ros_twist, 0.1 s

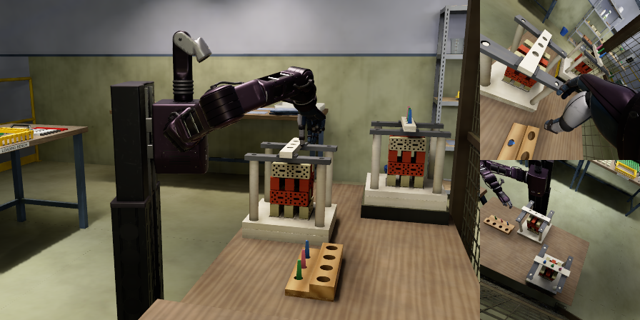R 424 -171 347, 0 0 -100, 51 86 0, 53, tips 13 6 105, 20 71 106, 5 72 106, -8 34 55, -18 33 50. Base. Camera 253 -1550 586, -1 98 -21, 100 1 0

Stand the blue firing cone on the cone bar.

twist: {linear: {x: 0.000, y: 0.000, z: 0.000}, angular: {x: 0.00, y: 0.00, z: 0.00}}
gripper: {position: 0.053}
thumb: {thumb_x: 0.000, thumb_y: 0.000, thumb_z: 0.000}
index: {index_x: 0.000, index_y: 0.000, index_z: 0.000}
middle: {middle_x: 0.000, middle_y: 0.000, middle_z: 0.000}
ring: {ring_x: 0.000, ring_y: 0.000, ring_z: 0.000}
little: {little_x: 0.000, little_y: 0.000, little_z: 0.000}
cmd_vel: {linear: {x: 0.041, y: -0.118}, angular: {z: 0.00}}
